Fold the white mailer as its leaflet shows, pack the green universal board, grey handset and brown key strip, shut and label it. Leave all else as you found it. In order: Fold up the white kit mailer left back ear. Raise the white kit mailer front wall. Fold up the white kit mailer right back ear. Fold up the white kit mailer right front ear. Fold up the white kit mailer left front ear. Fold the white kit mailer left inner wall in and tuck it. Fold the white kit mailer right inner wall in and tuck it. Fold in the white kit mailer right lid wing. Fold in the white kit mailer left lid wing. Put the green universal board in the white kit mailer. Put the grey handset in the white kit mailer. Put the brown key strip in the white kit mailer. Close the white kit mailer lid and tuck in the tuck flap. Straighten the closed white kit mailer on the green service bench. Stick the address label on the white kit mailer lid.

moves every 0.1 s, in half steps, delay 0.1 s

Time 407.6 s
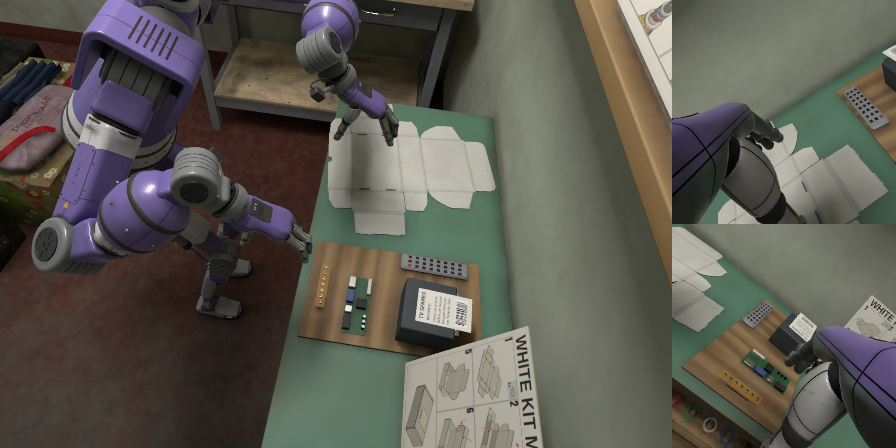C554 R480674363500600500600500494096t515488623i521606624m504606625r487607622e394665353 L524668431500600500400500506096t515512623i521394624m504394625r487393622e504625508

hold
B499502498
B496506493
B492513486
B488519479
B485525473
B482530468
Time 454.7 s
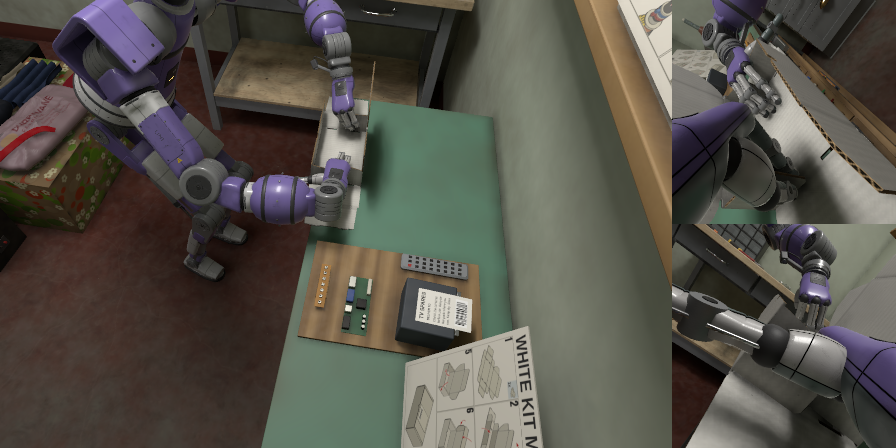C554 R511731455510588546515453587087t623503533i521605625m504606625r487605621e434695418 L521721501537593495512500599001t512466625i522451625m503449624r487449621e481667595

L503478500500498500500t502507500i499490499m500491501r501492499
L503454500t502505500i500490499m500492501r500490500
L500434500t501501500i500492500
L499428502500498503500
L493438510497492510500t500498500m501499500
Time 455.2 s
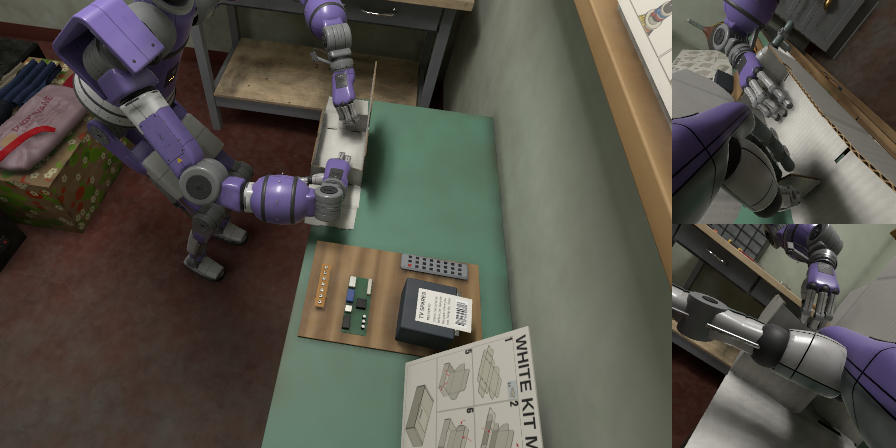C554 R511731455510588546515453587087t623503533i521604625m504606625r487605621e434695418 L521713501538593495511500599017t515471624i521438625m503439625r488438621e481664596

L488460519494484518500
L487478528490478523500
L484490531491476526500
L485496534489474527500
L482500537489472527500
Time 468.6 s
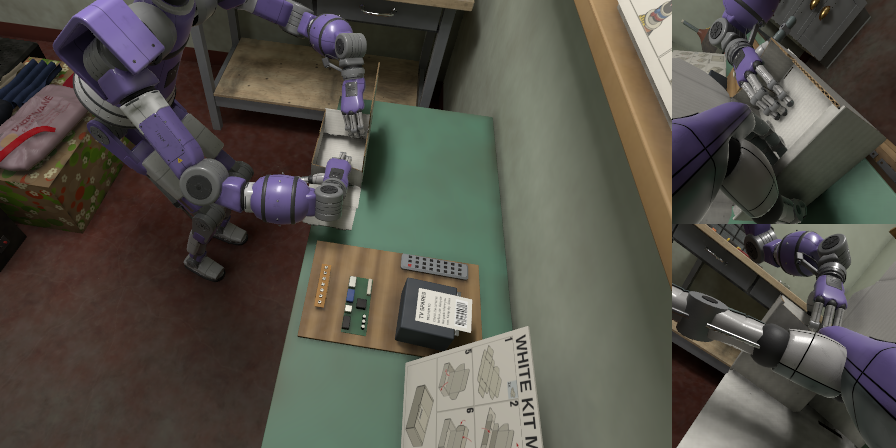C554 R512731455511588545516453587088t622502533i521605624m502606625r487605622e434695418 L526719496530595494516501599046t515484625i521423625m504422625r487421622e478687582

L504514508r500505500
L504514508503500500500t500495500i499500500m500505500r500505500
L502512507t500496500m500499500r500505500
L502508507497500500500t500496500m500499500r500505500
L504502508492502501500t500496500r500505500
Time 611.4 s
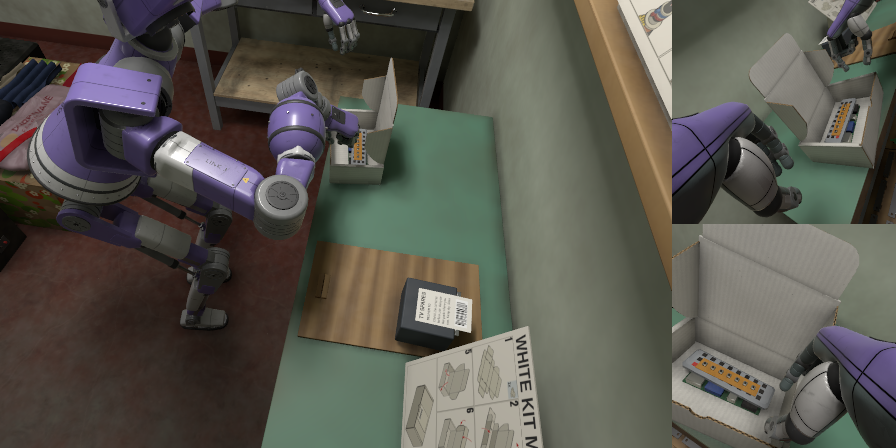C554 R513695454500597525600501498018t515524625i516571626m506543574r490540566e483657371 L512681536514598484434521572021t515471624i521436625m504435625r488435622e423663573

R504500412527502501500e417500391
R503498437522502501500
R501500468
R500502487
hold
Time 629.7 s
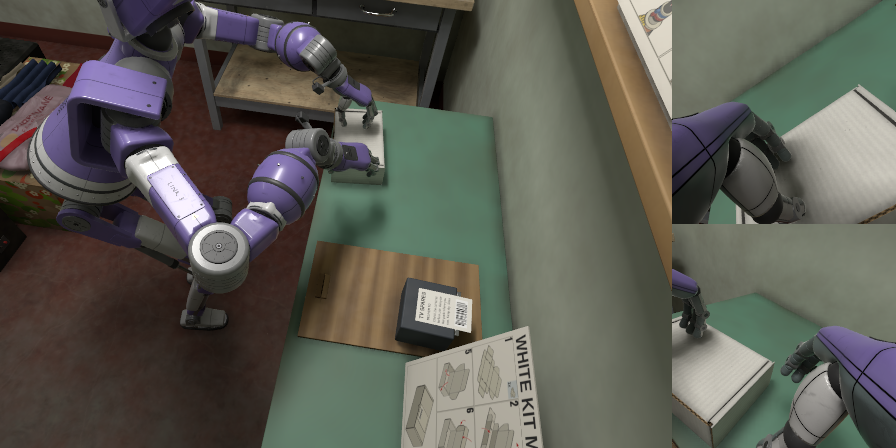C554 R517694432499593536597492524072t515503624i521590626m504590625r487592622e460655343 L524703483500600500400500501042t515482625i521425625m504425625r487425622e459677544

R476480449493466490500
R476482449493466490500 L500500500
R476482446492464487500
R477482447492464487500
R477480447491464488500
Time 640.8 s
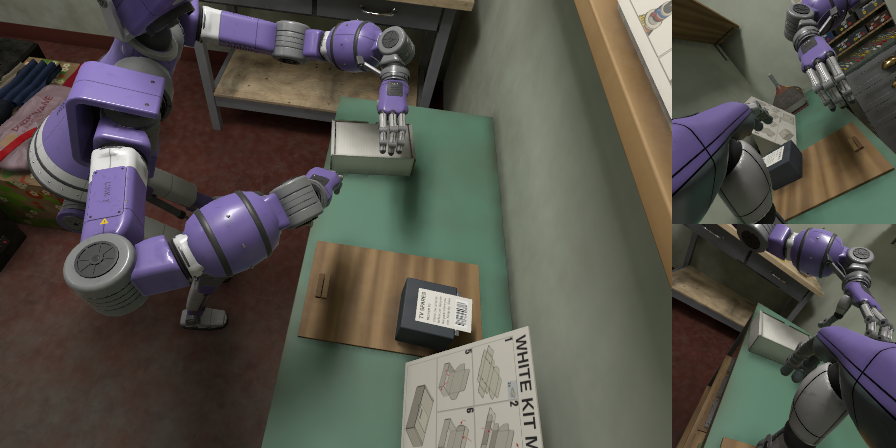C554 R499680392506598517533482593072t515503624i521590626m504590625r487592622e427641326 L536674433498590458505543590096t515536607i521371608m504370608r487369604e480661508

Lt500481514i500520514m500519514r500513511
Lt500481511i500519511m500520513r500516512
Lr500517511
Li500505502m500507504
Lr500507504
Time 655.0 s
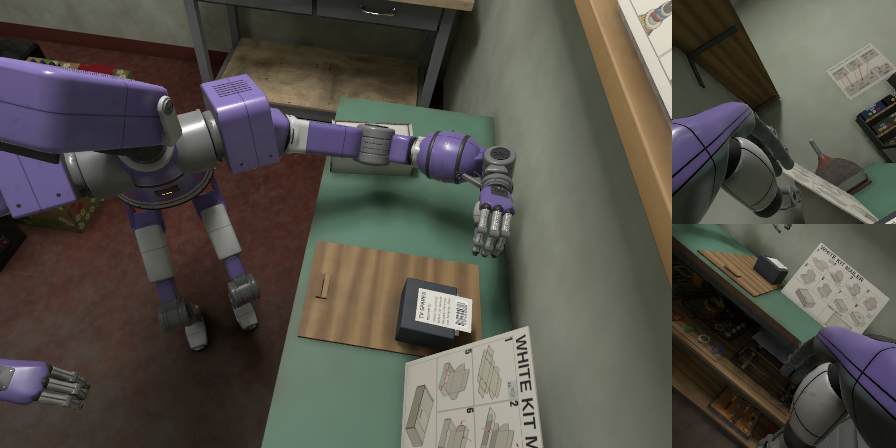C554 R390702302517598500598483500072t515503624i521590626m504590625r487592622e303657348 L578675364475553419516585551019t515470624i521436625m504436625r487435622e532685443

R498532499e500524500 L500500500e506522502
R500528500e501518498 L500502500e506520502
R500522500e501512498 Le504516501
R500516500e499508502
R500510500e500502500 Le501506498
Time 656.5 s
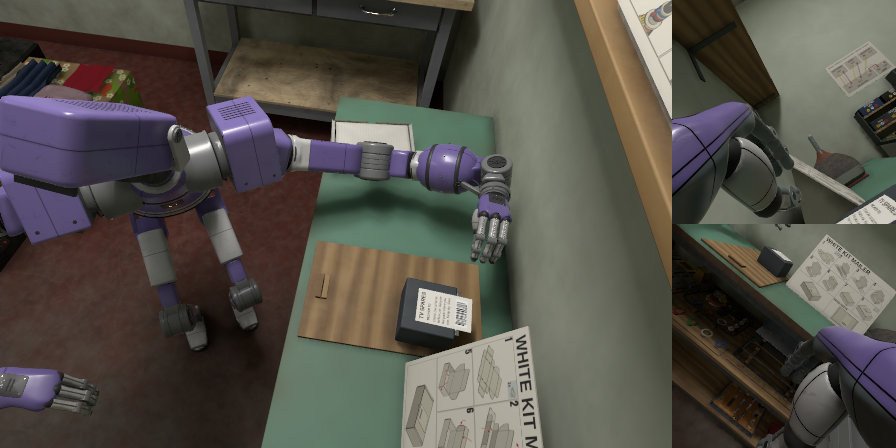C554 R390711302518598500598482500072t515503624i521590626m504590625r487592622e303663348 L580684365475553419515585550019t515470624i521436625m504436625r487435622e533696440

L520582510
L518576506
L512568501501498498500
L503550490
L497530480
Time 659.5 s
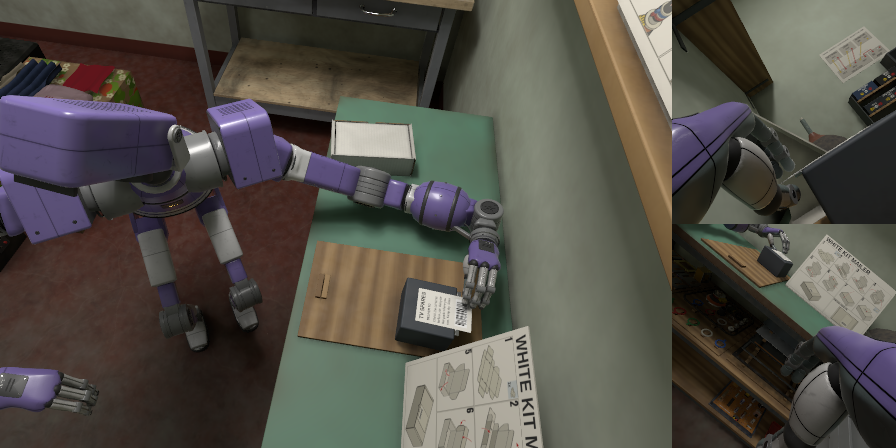C554 R390711302518598500598482500072t515503624i521590626m504590625r487592622e303663348 L580706352476553419516585551013t515468624i521440625m504439625r487439622e531706427

Li500505500m500505500r500506500
Lt500497500i500505500m500505500r500506499
Lt500496500i500506500m500505500r500505499
Li500501500m500505500
Lt500496500i500500499m500500499
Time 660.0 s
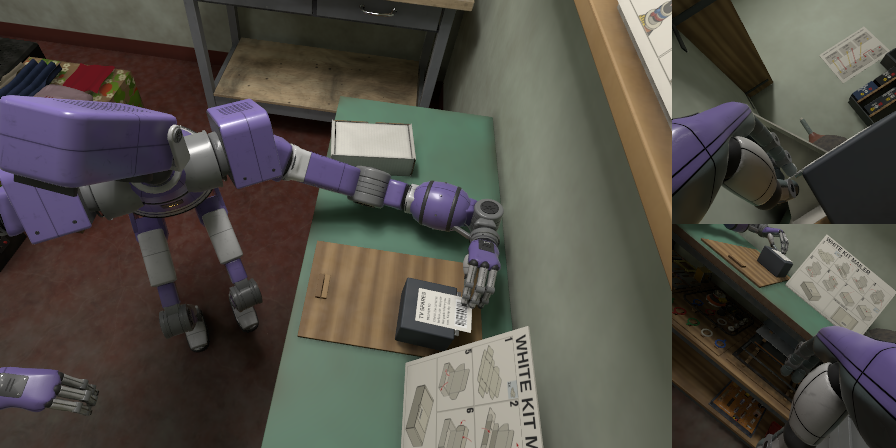C554 R390711302518598500598482500072t515503624i521590626m504590625r487592622e303663348 L580706352476553419515585551003t515463624i521445626m504446626r487448621e531706427

Lt500496499i500505498m500502499r500504500
Lt501492497i499509497m500503498
Lt501488495i499512496m500506497
Lt501488495
hold
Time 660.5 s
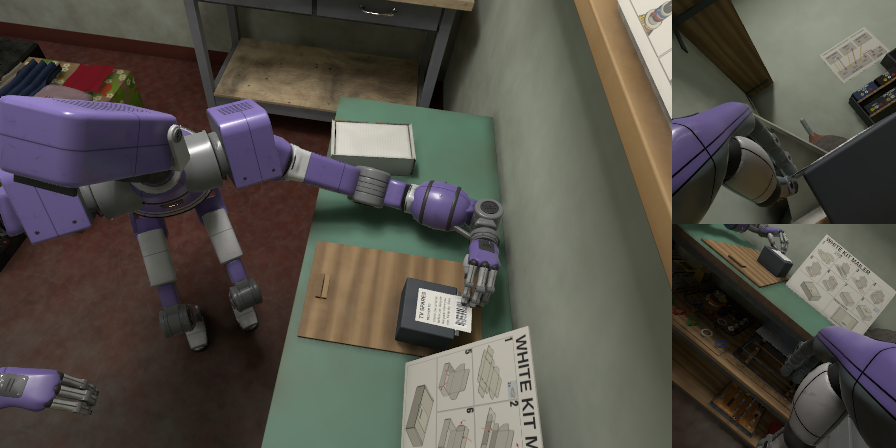C554 R390711302518598500598482500072t515503624i521590626m504590625r487592622e303663348 L580706352476553419516585550000t515460624i521447626m504446625r487452621e531706427

hold
hold
L500500500
L503494500
L503486500
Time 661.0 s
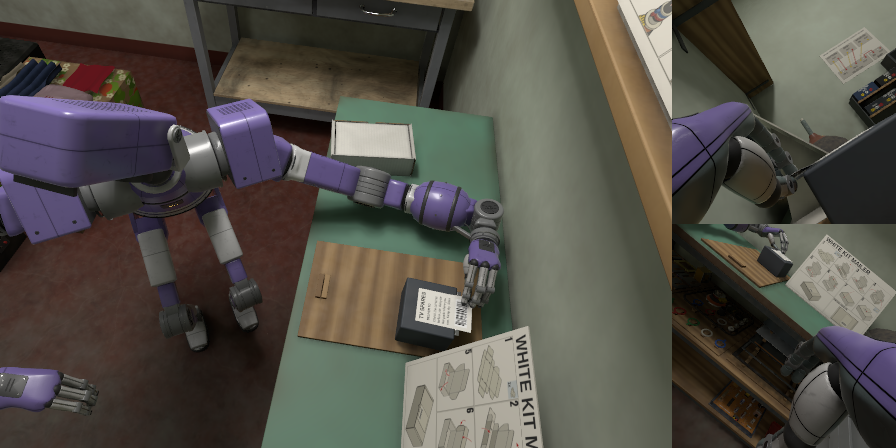C554 R390711302518598500598482500072t515503624i521590626m504590625r487592622e303663348 L580705352476553419515585550000t515460623i521447626m504447625r487453621e531706427

L499478502
L492470504e501494521
L487462508
R499500502 L480460507
L475456506
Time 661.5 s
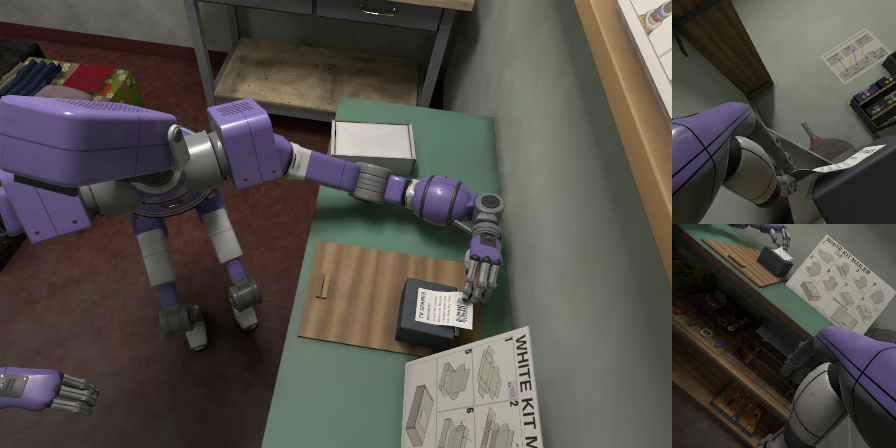C554 R390711302518598500598482500072t515503624i521590626m504590625r487592622e303663348 L579700352476553419516585551000t515459623i521449625m504448624r487453621e531705431

L474450505
L472446507
L472444507
L475440506
L484442505e505480516
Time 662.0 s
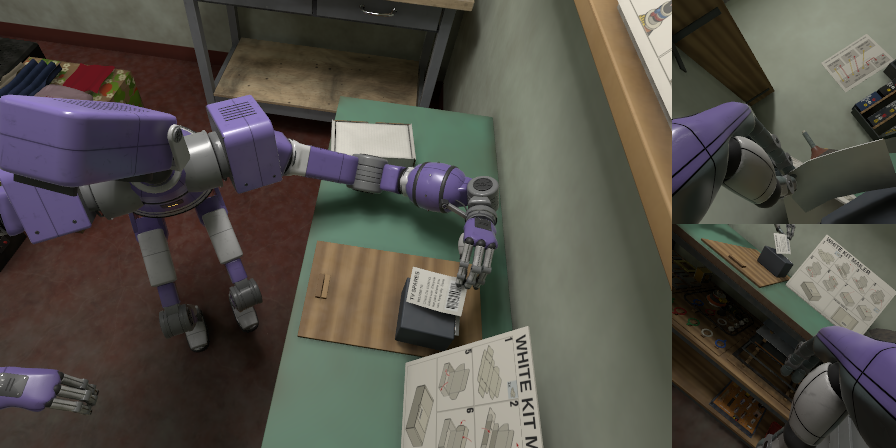C554 R390711302518598500598482500072t515503624i521590626m504590625r487592622e303663348 L572687354476553419515585551000t515459623i521449625m504448624r487453621e530704438

L490450503e507478510
L494464501e506482505
hold
hold
hold
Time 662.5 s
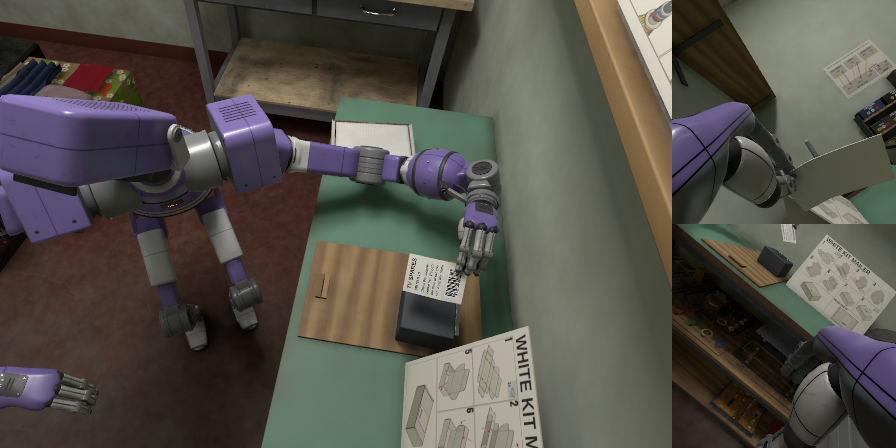C554 R390711302518598500598482500072t515503624i521590626m504590625r487592622e303663348 L569676355476553419516585551000t515459623i521449625m504448624r487453621e531700441

hold
R500496500 L500496500
R500484500e499486502 L499484502e497502480
R500468500e499472502 L500466503e494496468
R500456500e499464502 L500452503e495482464
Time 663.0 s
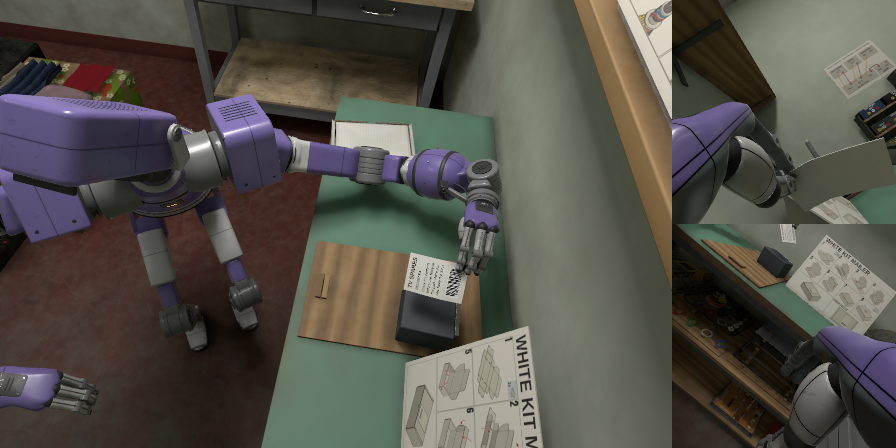C554 R390710302518598500598482500072t515503624i521590626m504590625r487592622e303662348 L569675355476553419516585551000t515459623i521449625m504448624r487453621e531701439

R500446500e499466502 L500446500e499468469
R500448500498500499500e499468502 L498450499498500499500e497464478
R500454500e499470502 L500456500e496462482
R500456500e500468500 L500456500e498460483
R500458500e501468498 L500456500e498460486
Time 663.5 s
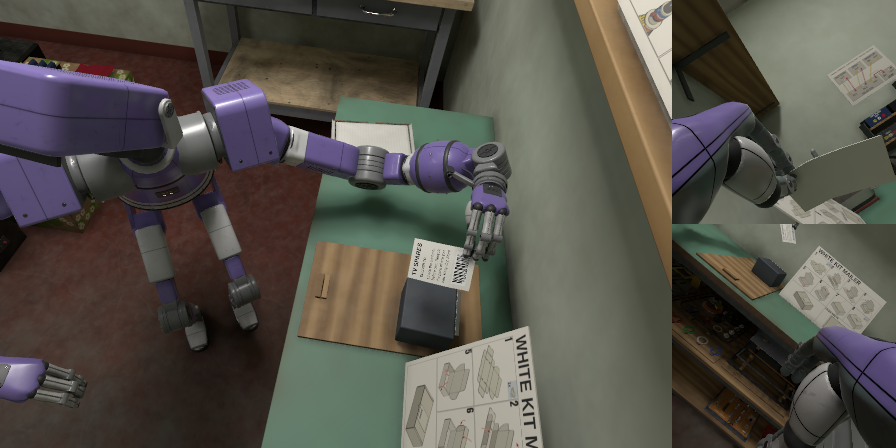C554 R390697302518598499598482500072t515503624i521590626m504590625r487592622e303653349 L569662355476552418516585550000t515459623i521449625m504448624r487453621e530693432

R500458500e501470498 L501458498e498460486
R500458500e501470498 L501458498e498460486
R500460500e501472498 L500460500502500501500e498462486
R500466500502500501500e501474498 L500466500e495466486
R500470500e501474498 L501470498e494466488
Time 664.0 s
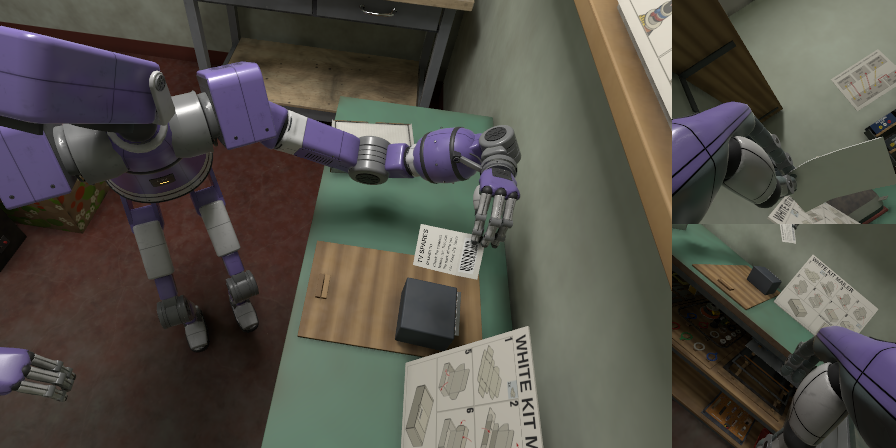C554 R390686302518598499598482500072t515503624i521590626m504590625r487592622e303646349 L569651355476553418516585550000t515459623i521449625m504448624r487453621e530683428

R500482500e501480498 L501482498e494476488
R501494498 Le496492489
hold
hold
L500498500
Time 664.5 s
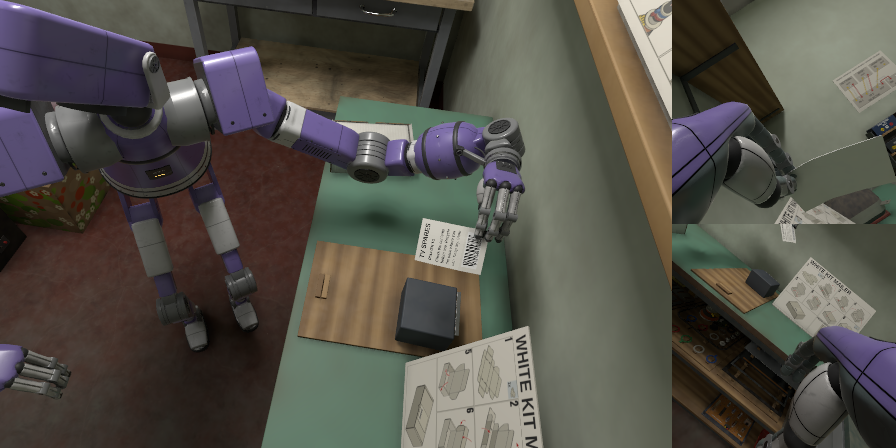C554 R390683302518598500598482500072t515503624i521590626m504590625r487592622e303642348 L569647355475553419515585551000t515459623i521449625m504448624r487453621e528678426

hold
B499500503
B496501510
B492503520
B488504532
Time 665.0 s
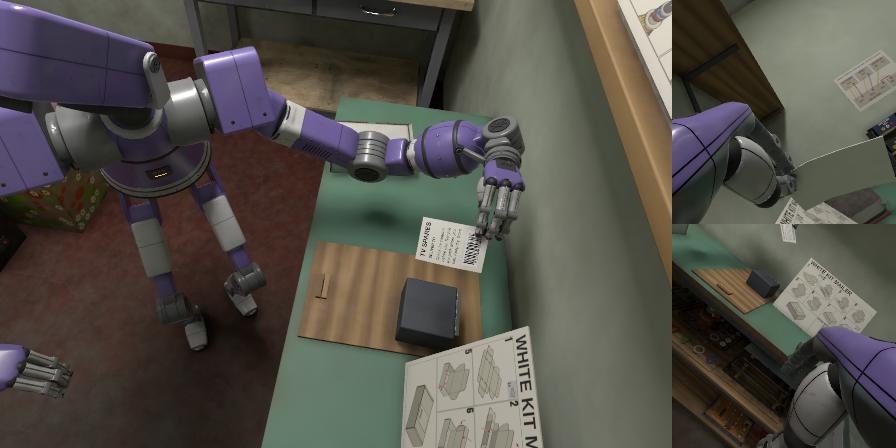C554 R391682302518598500598482501072t515503624i521590626m504590625r487592622e304642348 L570647357476553418515585551000t515459623i521449625m504448624r487453621e528678427

B484505543
B480506552
B477507562
B474508568
B472508575
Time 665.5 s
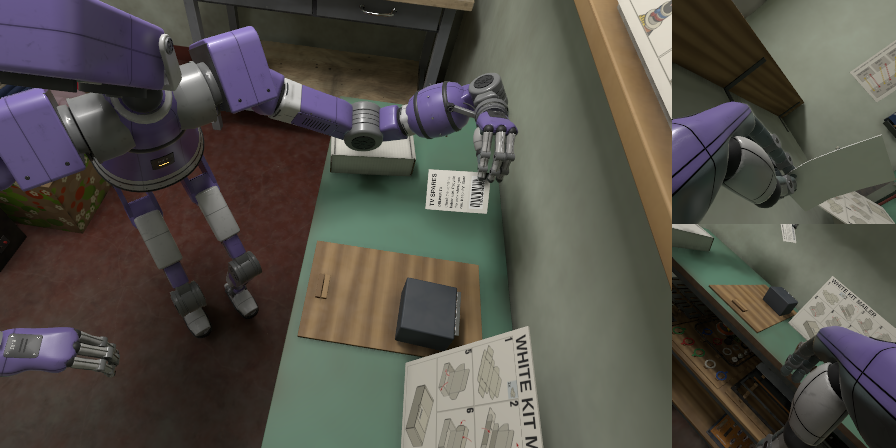C554 R409682310517598503597482517072t515503624i521590626m504590625r487592622e316642341 L577647393490553416507585552000t515459623i521449625m504448624r487453621e525678456

B470509580
B469509583
B468509585
B468509584
B469508580
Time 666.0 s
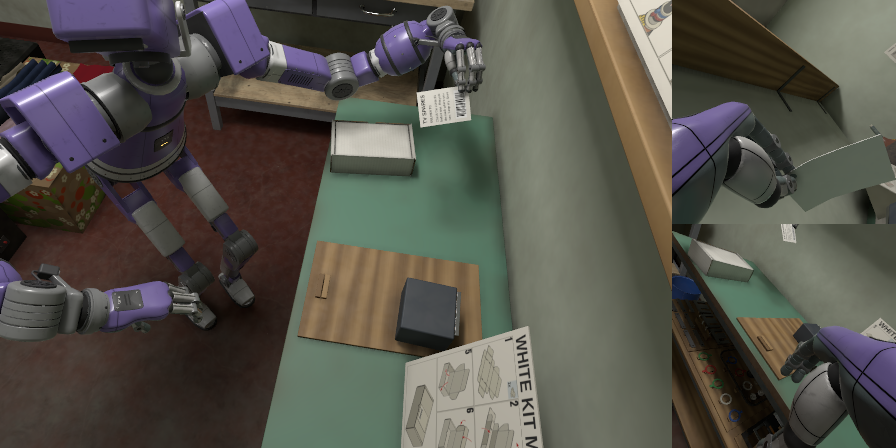C554 R439682332516598508588483544072t515503624i521590626m504590625r487592622e340642335 L577647459514553416491585552000t515459623i521449625m504448624r487453621e508678504

B470508577
B472508574
B475508567
B478507559
B481506551
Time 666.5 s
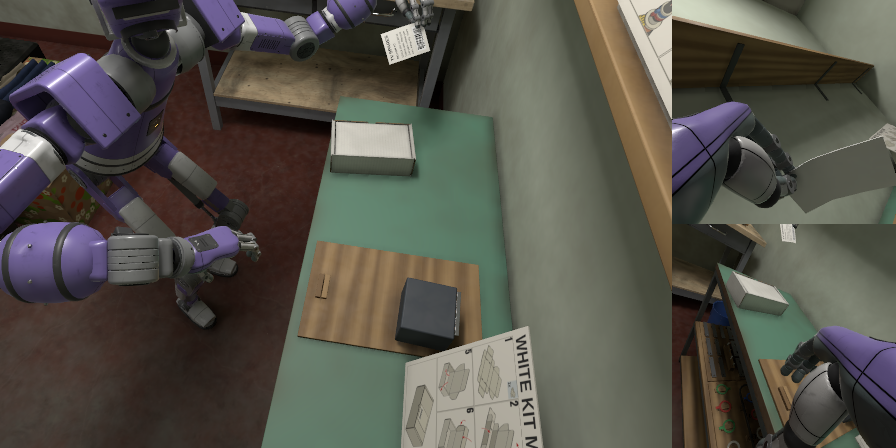C554 R459682359513598511573483566072t515503624i521590626m504590625r487592622e364642336 L558647519536553423478585548000t515459623i521449625m504448624r487453621e480678544

B485504540
B489503530
B493502519
hold
hold
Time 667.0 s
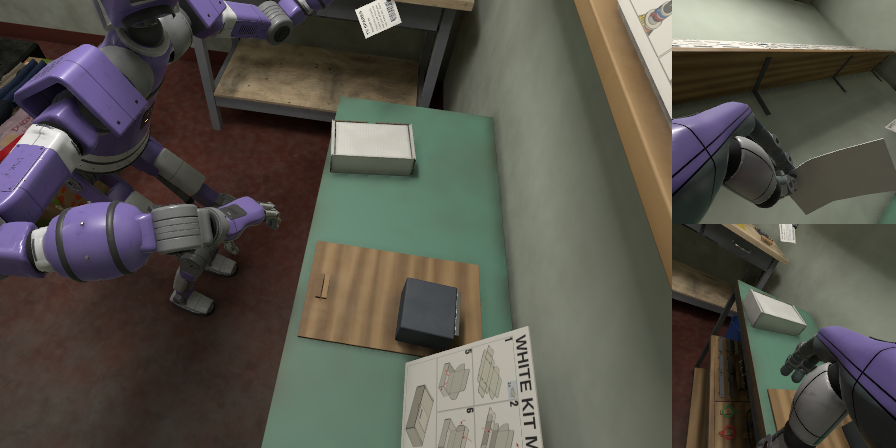C554 R466682375512598513563482575072t515503624i521590626m504590625r487592622e375642338 L542647546546553429472585544000t515459623i521449625m504448624r487453621e462678560

hold
hold
hold
hold
Le492496511
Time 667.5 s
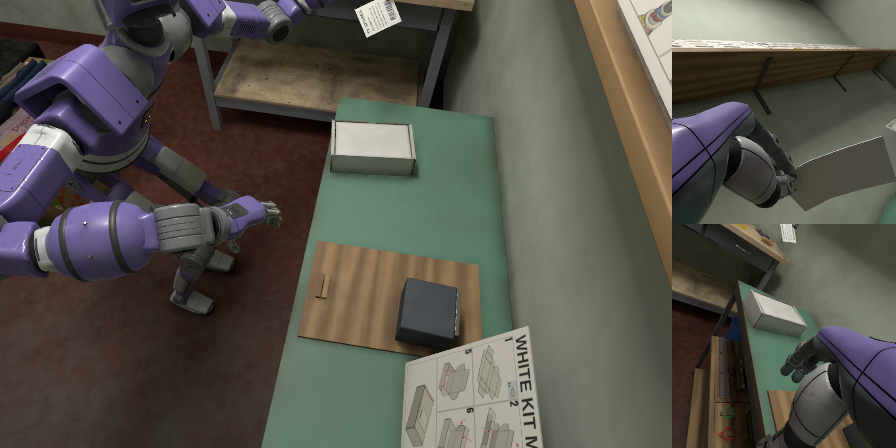C554 R467682375512598513563482575072t515503624i521590626m504590625r487592622e375642338 L542647546546553429471585544000t515459623i521449625m504448624r487453621e462678560

Le475486529
Le463476542
Le462470544
Lt500491497i499510496e466466542
Le468462539
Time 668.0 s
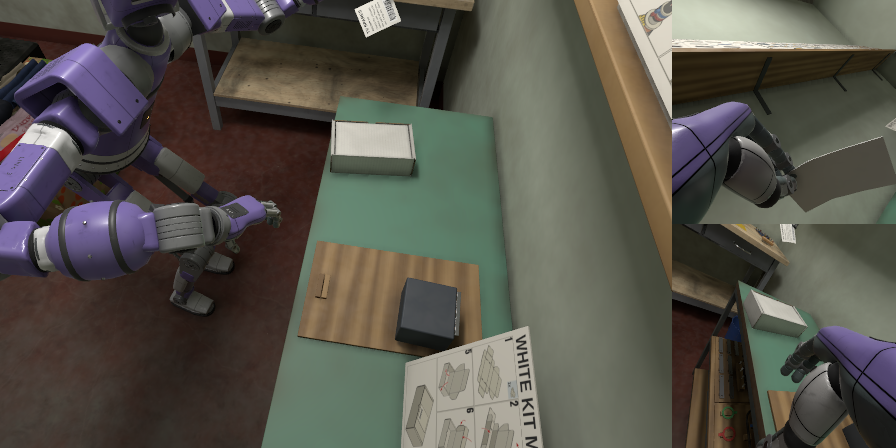C554 R467682375512598513563482575072t515503624i521590626m504590625r487592622e375642338 L542647546546553429471585545000t515459623i521449625m504448624r487453621e455674568

Le468456536
R507502508t500505500i500496500m500495500r500495500 L499504492500496500500e465470529
R519506522499500502500t500511500i500490500m500489500r500490500 L494514475498488499500e457504520
R534510541t500512500i500489500m500488500r500488500 L488528453498480499500e444538510
R549512558498498503500t500511500i500489500m500488500r500488500 L482538434500472497500e432558504
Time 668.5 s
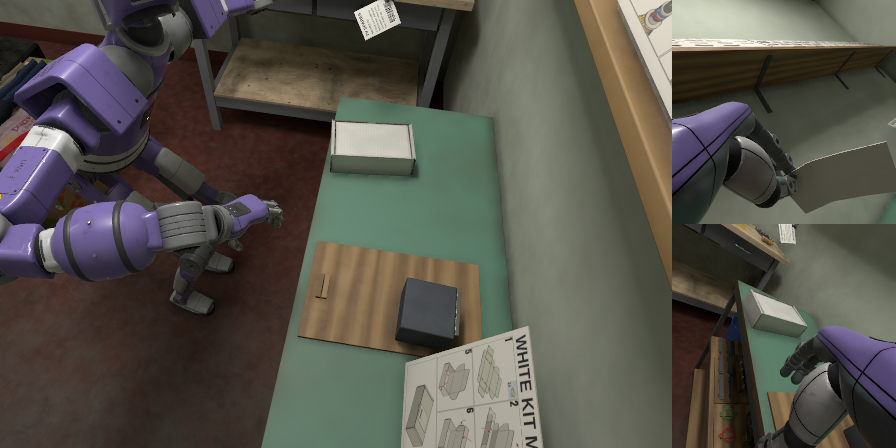C554 R468683377511599513563483575063t515507624i521586626m504585625r487587622e378646338 L542648544549553431470585543000t515460623i522450625m504448624r487453621e446667576

R560514570496498505500t500510500i500488500m500488500r500488500 L480544424498466496500e424558500
R566516578t500509500i500487500m500488500r500488500 L477548417498462496500
R565516577496500502500t500509500i500487500m500488500r500488500 L478544420498462496500
R558516572496498502500t500510500i500494500m500495500r500494500 L477540425498466496500
R556514568498498503500t500503500m500499500r500495500 L477534427498468493500e481406538
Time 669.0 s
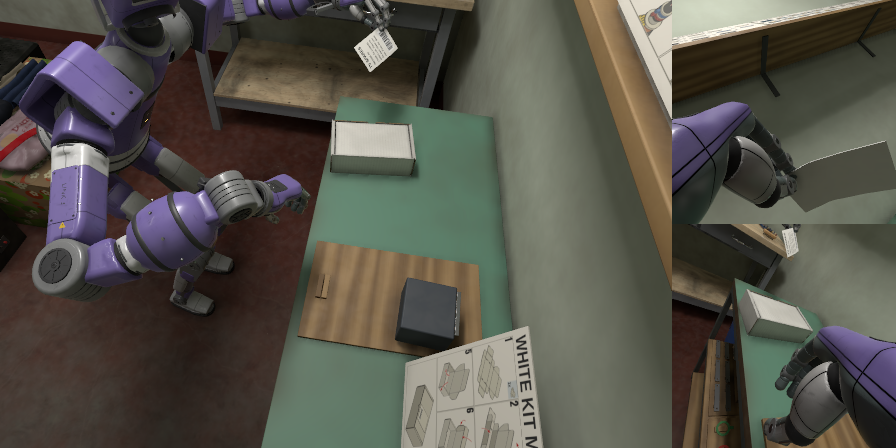C554 R483687394508599511563487576028t515523624i521567626m504566625r487567622e402666341 L538659526569551448460586532000t515460623i522450625m504448625r487453621e429677578

R558514566498500503500t500508498i500493498m500497499 L480536424498468493500e521376536
R558514569498500503500t500501500i500498500m500498500 L482542421497468498500e564384516
R555516567498498503500t500504499i500497499 L486544426498466499500e604390491
R553514563t501515496i499493498m500497499 L487540435500466497500t501490497m501504499e639380462
R552514560497500500500t500501500i500501500m500499500 L484538438500468497500e662392429
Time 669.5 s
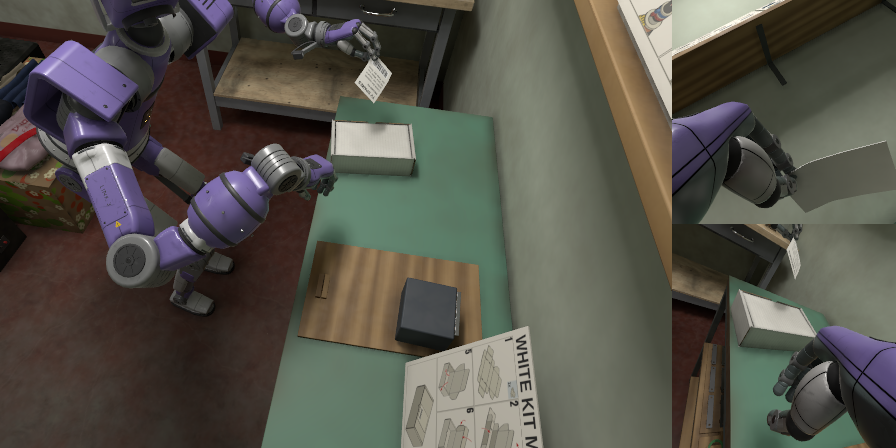C554 R498690411504600509563491578016t515530624i521561625m504562625r487563622e425673352 L533669507582547469456588518000t515460623i522450625m504448625r487453621e437650583

R554514564496500502500t500503500i500499500m500498500 L485538431498468496500e671434394
R560514573498498503500t499493503i500505502m500502501e542504534 L483544419498464496500e670488363
R561518572498498503500i500503501e567498561 L485548424500464497500
R560514570t500496501 L486550429500468497500e603560367
R546512558498500503500 L491548456500478497500e554564418
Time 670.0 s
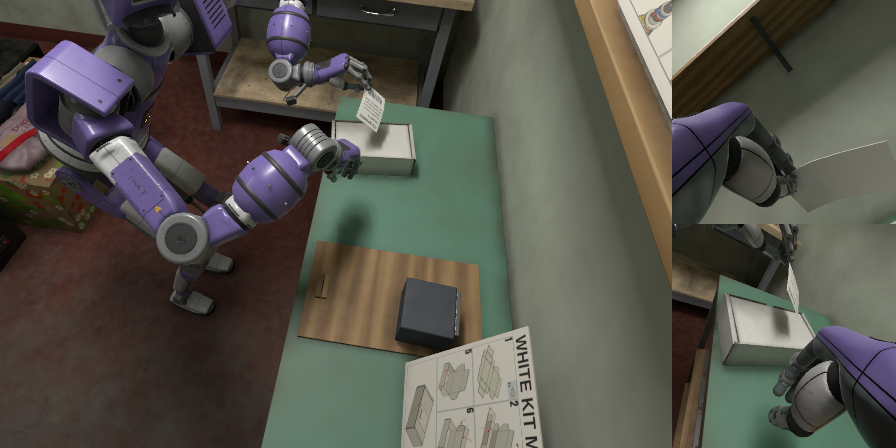C554 R513694428501600506562495578013t515533624i521561625m504562625r487563622e442673366 L528680489589545493455589504000t515460624i522450625m505448625r487453621e477639555

R533508543 L495546481e520556460
R519504525 L498530496e505528486
R508500509 L500512500
Lt502490496i498508497
hold
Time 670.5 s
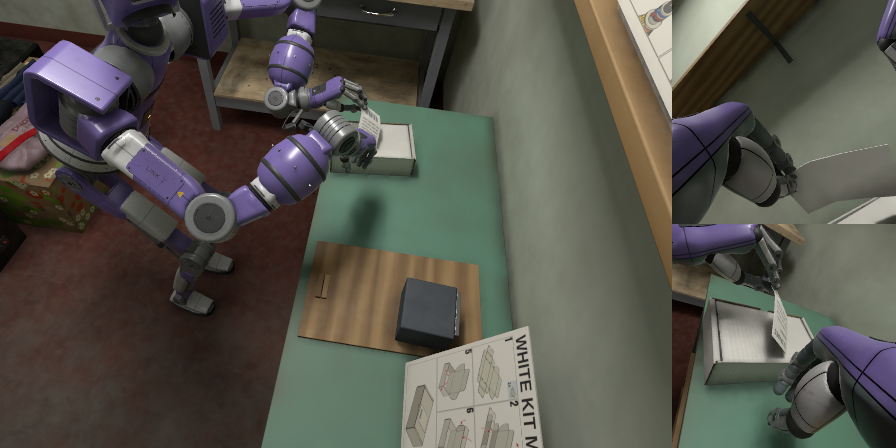C554 R520696438499600505562497578016t515531625i521562626m504562625r487563622e450672375 L527689484590544502456590499000t515460624i522450625m505448625r487453621e484649544

L502500501
hold
L503500500
L503500500
L503500500
